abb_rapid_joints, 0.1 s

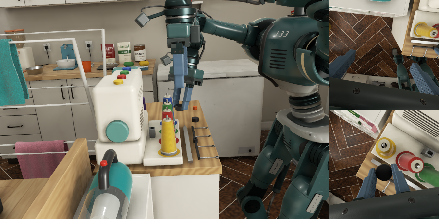R joints 107 4 -102 87 -85 68 47, 471 93 183, 24 18 -95, 59 -80 0, 30. L joints 133 43 -121 78 -61 97 -167, 501 306 328, 0 0 -100, -26 -96 0, 110. Torso joints 439. Base. Camera 619 960 480, -10 -94 -33, -99 13 -5
T_ROB_R: MoveAbsJ [107.5,4.3,-102.0,87.2,-84.7,68.2,46.6], vmax, fine, tool0;
T_ROB_R: g_MoveTo 30.3;
T_ROB_L: MoveAbsJ [132.9,43.0,-121.2,77.5,-61.1,97.4,-167.4], vmax, fine, tool0;
T_ROB_L: g_MoveTo 110.0;
Set_torso [439.4];
Set_base [0.0,0.0,0.0];

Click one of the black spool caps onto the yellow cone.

T_ROB_R: MoveAbsJ [106.8,-1.2,-101.2,76.0,-83.4,70.0,44.7], vmax, fine, tool0;
T_ROB_R: g_MoveTo 0.0;
Set_base [-0.1,-0.1,0.0];
